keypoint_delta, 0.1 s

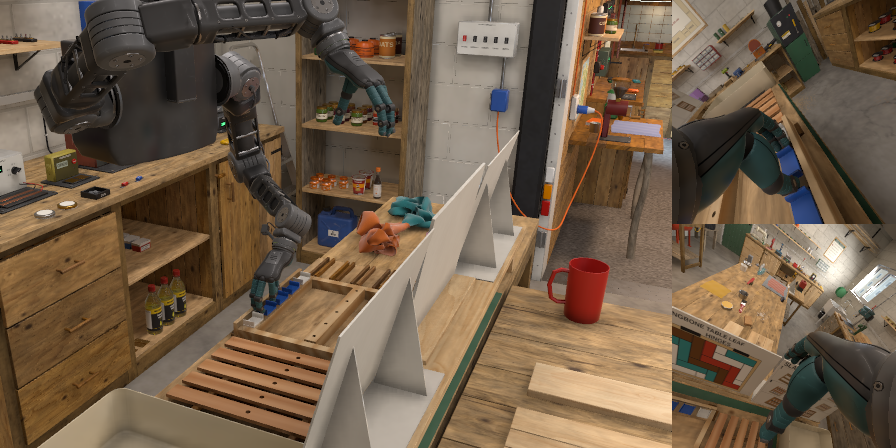R 56 276 1266, 0 100 0, 81 0 -58, 96, tips 15 -12 123, 21 106 124, 4 106 125, -13 107 122. L -164 798 1531, -3 100 -9, 42 9 90, 48, tips 15 -15 124, 24 -77 125, 6 -77 125, -10 -43 55. Base. Camera 866, 1 35 93, 100 -2 0

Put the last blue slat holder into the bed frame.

R500500500 L500492500502500504498500496t500500500i500498500m500500500r500501502 B500500500
